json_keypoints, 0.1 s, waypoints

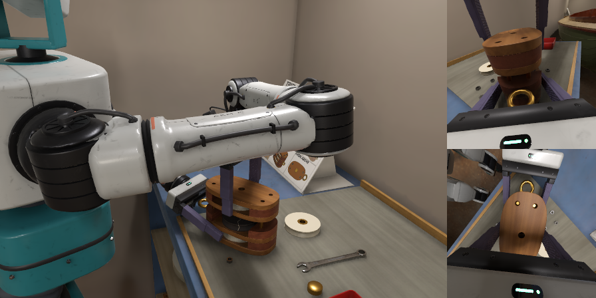R 445 -86 113, 0 0 -100, 97 26 0, 99. L 438 -59 34, 25 -92 -31, -96 -26 0, 98. Base. Camera -59 -652 552, 58 72 -38, 79 -62 1
{"right": {"points": [445.0, -85.4, 233.1, 387.7, -101.3, 112.9, 502.9, -70.1, 113.2]}, "left": {"points": [407.7, 50.9, 70.7, 380.8, -74.7, 33.4, 494.7, -43.8, 33.8]}, "base": [0.0, 0.0, 0.000]}

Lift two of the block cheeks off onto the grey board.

{"right": {"points": [445.7, -85.7, 271.5, 393.2, -99.7, 151.4, 499.1, -71.7, 151.7]}, "left": {"points": [407.9, 50.9, 72.2, 386.1, -73.2, 34.3, 490.5, -44.5, 34.8]}, "base": [-0.1, 0.1, 0.000]}
